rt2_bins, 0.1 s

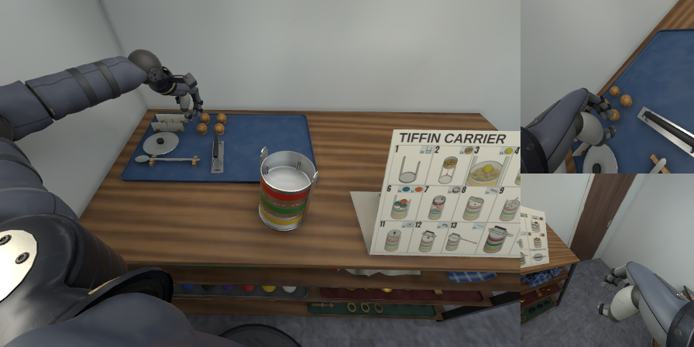R 208 -550 323, 35 -1 -94, 80 -52 30, 26, tips 15 26 124, 24 67 125, 6 67 125, -10 40 66, -21 39 59. L 548 533 124, 1 -1 -100, -98 -19 -1, 17, tips 15 -31 124, 24 -63 125, 6 -63 125, -10 -40 66, -22 -39 60. Head 30 49. Camera 118 39 543, 57 33 -75, 50 -87 0

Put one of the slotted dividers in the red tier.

0 128 128 128 128 128 128 186 128 128 128 128 128 128 128 128 128 128 128 128 128 128 128 126 146 121 130 129 138 208 128 128 128 128 128 128 128 128 128 128 128 128 128 128 128 128 128
